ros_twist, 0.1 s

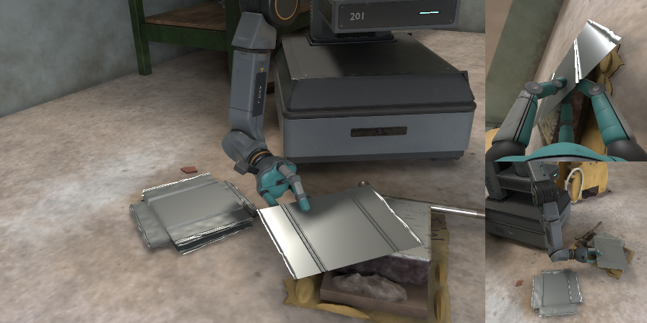R 596 -221 112, 87 46 -17, -15 -8 -99, 0, tips 0 -6 145, 5 5 146, -6 4 145. Camera 1373 -303 607, -89 -3 -45, -1 100 -5

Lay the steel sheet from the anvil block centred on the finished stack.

twist: {linear: {x: 0.017, y: 0.007, z: 0.126}, angular: {x: 0.00, y: 0.00, z: 0.00}}
gripper: {position: 0.021}
thumb: {thumb_x: 0.000, thumb_y: 0.000, thumb_z: 0.000}
index: {index_x: 0.000, index_y: 0.000, index_z: 0.000}
middle: {middle_x: 0.000, middle_y: 0.000, middle_z: 0.000}
